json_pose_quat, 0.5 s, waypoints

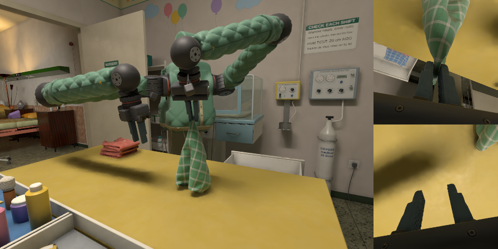R 666 -326 994, -12 14 -98, 77 64 0, 36. L 716 -143 1066, -36 18 -92, -46 -89 0, 9. Base. Camera 1330 -298 1143, -97 20 -16, 21 98 -2
{"right": {"position": [0.666, -0.326, 0.994], "rotation": [0.082, -0.422, -0.902, -0.039], "gripper": 0.036}, "left": {"position": [0.716, -0.143, 1.066], "rotation": [0.048, -0.951, 0.231, 0.199], "gripper": 0.009}, "base": [0.000, 0.000, 0.000]}

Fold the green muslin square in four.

{"right": {"position": [0.670, -0.321, 0.984], "rotation": [0.085, -0.411, -0.907, -0.038]}, "left": {"position": [0.681, -0.121, 1.029], "rotation": [0.035, -0.959, 0.234, 0.153], "gripper": 0.006}}
